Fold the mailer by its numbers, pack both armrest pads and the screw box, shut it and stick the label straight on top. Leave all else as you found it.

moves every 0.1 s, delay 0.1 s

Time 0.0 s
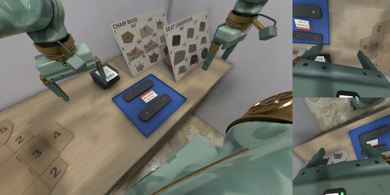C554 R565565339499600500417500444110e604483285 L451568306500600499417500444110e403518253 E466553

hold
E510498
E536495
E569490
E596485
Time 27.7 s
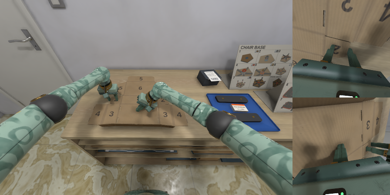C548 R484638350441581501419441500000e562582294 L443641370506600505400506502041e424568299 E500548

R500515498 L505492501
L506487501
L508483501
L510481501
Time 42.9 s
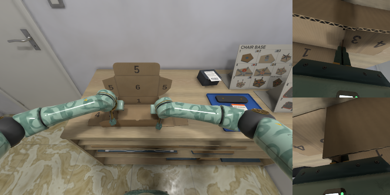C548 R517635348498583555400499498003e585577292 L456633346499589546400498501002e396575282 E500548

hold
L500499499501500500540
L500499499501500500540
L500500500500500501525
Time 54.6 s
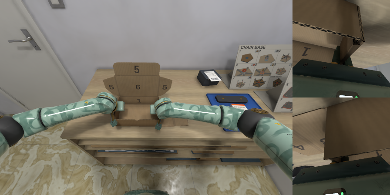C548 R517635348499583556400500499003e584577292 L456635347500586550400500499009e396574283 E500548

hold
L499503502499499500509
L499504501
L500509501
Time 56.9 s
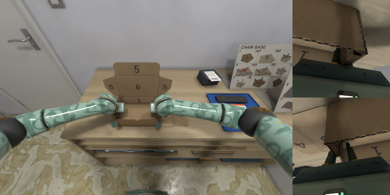C548 R517631347499586551400500499031e585574293 L456638346499587549400499499009e397575283 E500548

R515460492479500506500
R532478494479498513500
R547494495480497519500
R554501496482497522500
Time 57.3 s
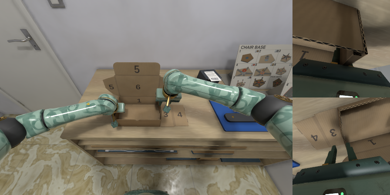C548 R525616343491597524400491500031e593565294 L457638346499587549400500499009e397575282 E500548

R554503497485497522470
R553508498490498520500
R553513498495499517500
R553516498499499515500
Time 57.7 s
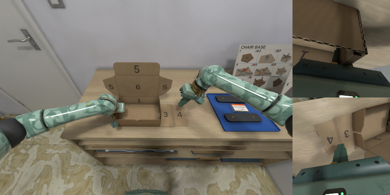C548 R547618342460592502408460501000e610566282 L456638346499587549400500499009e397575282 E500548

R544514498500500512500
R524508499
hold
hold
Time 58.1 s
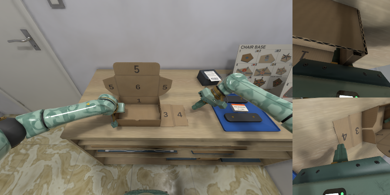C548 R564623342445584501416445501000e616569273 L456638346499587549400500499009e396575282 E500548

hold
hold
hold
R499500499
hold
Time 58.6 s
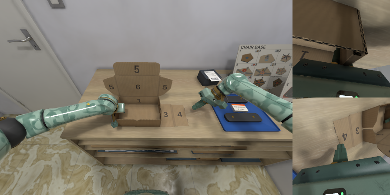C548 R564623342446584501416446501000e616569273 L456638346499587549400500499009e397575282 E500548

R500500499
hold
hold
R500514499500500501500 L500502501501499497500
R500528499500500502500 L500501501501499494500
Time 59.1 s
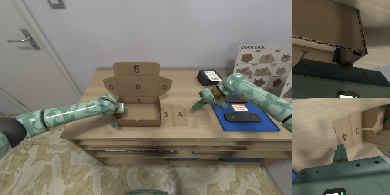C548 R564623342446584501416446501000e617569273 L456638346500587549400500499009e397575282 E500548

R500533500500500503500 L500501500501500492500
R500531500 L499501500501500492500
R501519499500500501500 L499501500501500492500
R498507500 L499501500502500493500
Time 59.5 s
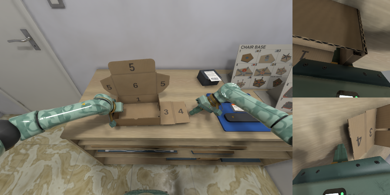C548 R564637342443582500418443501000e613575273 L456638346508587549401510499009e394575280 E500548

R483501500
R469500500
R471495500 L501502500501500503500
R481488501 L501502500501500506500
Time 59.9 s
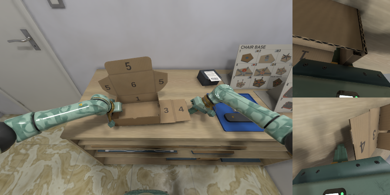C548 R556637342443582500418443501000e611577274 L456638346512586549401514498009e392575278 E500548

R483478500 L501501500502500508500
R478470501 L501501500502500507500
R473470501 L501501500502500506500
R469475501500500501540 L501502500501500504500
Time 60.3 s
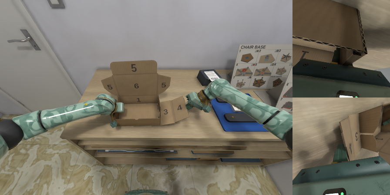C548 R548627342443582500418443501000e610574276 L456638346502587549400503498009e395576281 E500548

R469483500500500503540 L501502500501500502500
R471490500501500506540
R475497500501500508532 L501501500
R480501500500500509500
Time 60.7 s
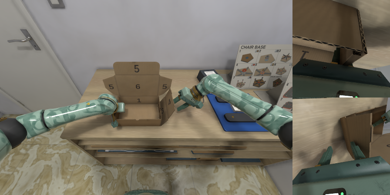C548 R535621342438579501421438500071e607573280 L456638346499587549400500498009e397576282 E500548

R480502500500500509500
R478503500500500507500
R475502500500500501500
R473500501500500495492
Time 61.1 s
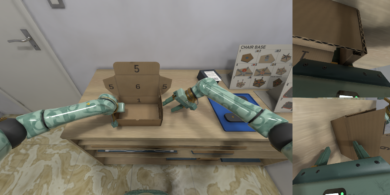C548 R526622342430571500429430501072e604578280 L456638347499587549400500498009e397576282 E500548

R473499500500500487500
R474499499500499481492
R476499499500499477500
R482500500500500476500
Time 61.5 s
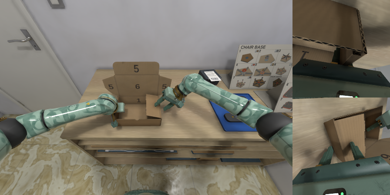C548 R516621342446584500416446500055e596575287 L456638347499587549400500498009e397576282 E500548

R491500501500501484500e480482519
R497500501500500493500e492490508
R501500500
hold
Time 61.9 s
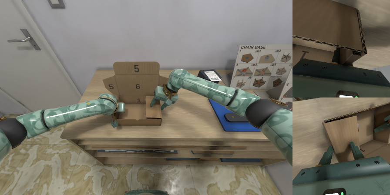C548 R512621342462593500407462500055e588568295 L456638346499587549400500498009e397576282 E500548

hold
R500508502506501492500
R501516504512501484500
R501520507516502482500
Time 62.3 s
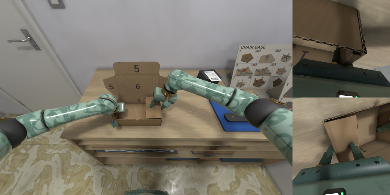C548 R512624343469595506405469499055e587568295 L456638347499587549400500498009e397576282 E500548

R502520510519503482497
R505518511521504483500
R507515512521504485484
R509509510519503491500
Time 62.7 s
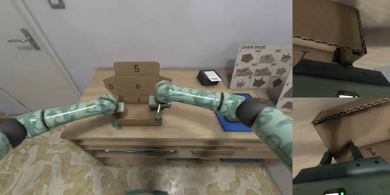C548 R514632347495594533400495499040e582569297 L457638347499587549400500498009e397576282 E500548

R508504508515501496490
R510501504509500499484
R509501502504500499490
R508502502501501498490
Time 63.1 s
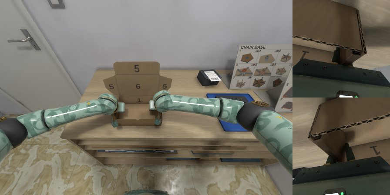C548 R516633349498587550400498499023e583572295 L457638347499587549400500498009e397576282 E500548

R506502502500502498490
R505502502500502497490
R504503502500502497491
R503503502500501497492
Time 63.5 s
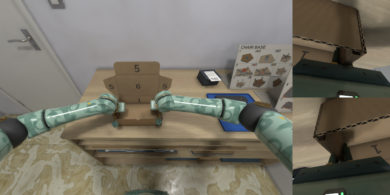C548 R517632349498586550400498500014e584572295 L457638347499587548400500498009e397576283 E500548

R502503501499501498493 L499501500502501500500
R501503501499501498495 L500501500
R501503501499502499495
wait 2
R501503501499502499509 L500501500502501500509
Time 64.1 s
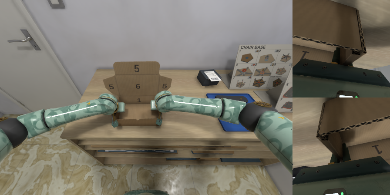C548 R518632350499586551400499499009e584572295 L457638347499587548400500498009e397576283 E500548

hold
R501508500 L500503500
R500512500500501500509 L500505500
R500514500 L500507500
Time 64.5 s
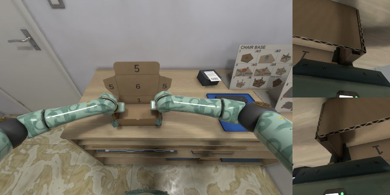C548 R518634350499586551400499500010e584572295 L457638347499587549400500498009e397576283 E500548

R500511500 L500508500
R500510500 L501510500
R500511500 L501511500
L501512500
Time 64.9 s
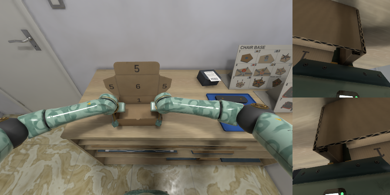C548 R518636350499587550400499500010e583574295 L457638347499587549400500498010e397576283 E500548

hold
hold
R500509501501501499526 L501511500501500499526
hold
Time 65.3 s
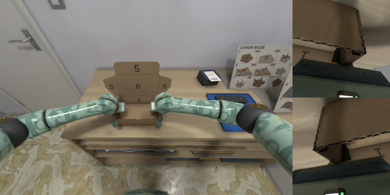C548 R518636350499587549400499500010e583574295 L457638347499587549400499498010e397576283 E500548

hold
hold
R500500500499500499500 L500502499500500501500
R500485497494500499500 L499487496495500501500e498489505
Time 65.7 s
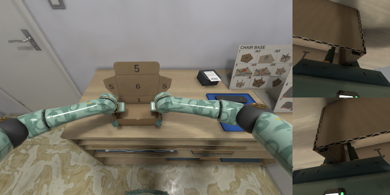C548 R518636350500588548400500500036e583573295 L457638347500588548400501498036e397576283 E500548

R500470495491500500500 L499471494491500500500e496480509
R499461492489500500500 L499461492490500500500e497476511
R499461491488499500500 L500460491488500500500
R499460491487499500500 L500460492487500500500
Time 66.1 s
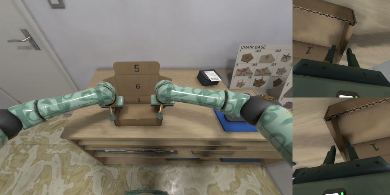C548 R518624346500593536400500500036e584567297 L457626344499594535400500498036e396569286 E500548

R514468489489493499533 L488464490487501500500
R540483485492484498500 L466472487488502500500
R560493482495477498500 L449476485488503500500
R567497480495475497500 L443477484488504500500
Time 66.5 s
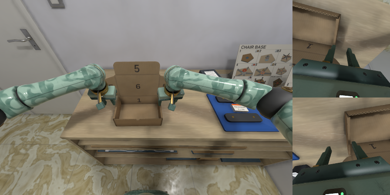C548 R529613341498597523401502484069e591559297 L447613339500598519400500500036e392559286 E500548

R567497481496475497500 L442478484488504500500
R567498481496475497500 L442478484488504500500
R567497480496475497500 L456482487491504500500
R568497480495474497500 L478490493
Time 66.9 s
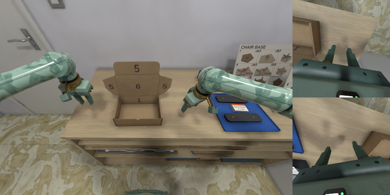C548 R557612334495598517414505449069e614557282 L423604333500600503400500506036e379551276 E500548

R567497481496474497500
R568498481496475497500 L500500500499500501500
R567497481496475497500
R566497481496475496500 L500499499
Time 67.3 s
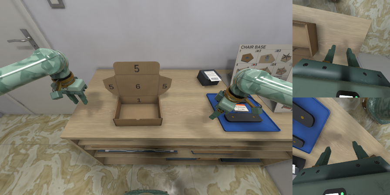C548 R586611326495599510439505421069e629552263 L421603332500600500400500507036e377549274 E500548

R567497481496475496500
R567497481497475497500
R567497481497475497500
R567497481496475496500
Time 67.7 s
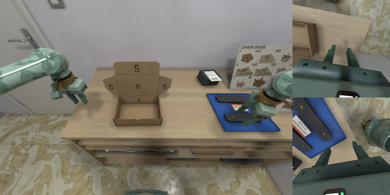C548 R614610318497600504472503404069e635546249 L421603332500600500400500507036e377549274 E500548

R552498485497480497500
R525499493
hold
R499500500500500499500
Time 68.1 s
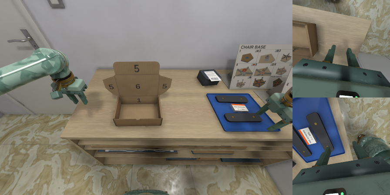C548 R632610314499600500494500400069e637543242 L421603332500600500400500507036e377549274 E500548

hold
B502496504
B507485513
B513471524
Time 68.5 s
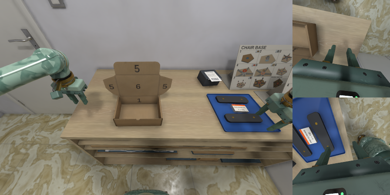C548 R632609314500600500494500400069e637543241 L421603332500600500400500507036e377549275 E500548

B516464529
B514467527
B509479517
hold
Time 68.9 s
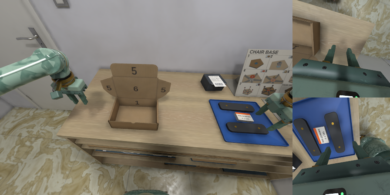C548 R631610313500600500494500400069e635543240 L420602332499600500400499507036e375549274 E500548

hold
hold
hold
hold
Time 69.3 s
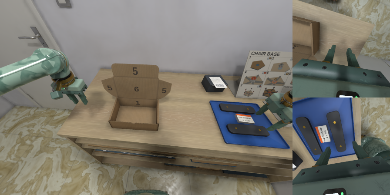C548 R631610314500600500494500400069e637543242 L421603332500600500400500507036e377549274 E500548

hold
hold
hold
hold
R499524504500501500500
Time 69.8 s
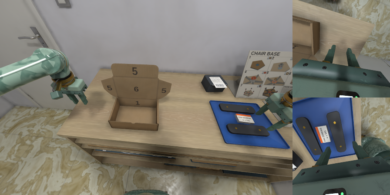C548 R631610314500600500494500400069e637543242 L421603332500600500400500507036e377549274 E500548

R498546508500502500500
R504549506
R510537502
R508520499
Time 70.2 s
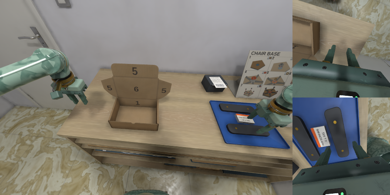C548 R632624316500600500492500400069e635549246 L421603332500600500400500507036e377549274 E500548

hold
hold
hold
hold
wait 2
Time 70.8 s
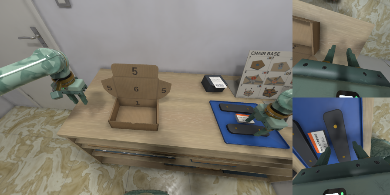C548 R634629316500600500492500400069e635550248 L421603332500600500400500507036e377549274 E500548

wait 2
R500508500
R499517501
R499521501
R500519500
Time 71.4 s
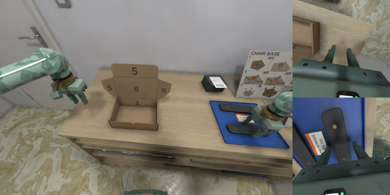C548 R633634316500600500492500400069e634552249 L421603332500600500400500507036e377549274 E500548

R500511499
hold
hold
R500500499500500500460
R500500499500500500460
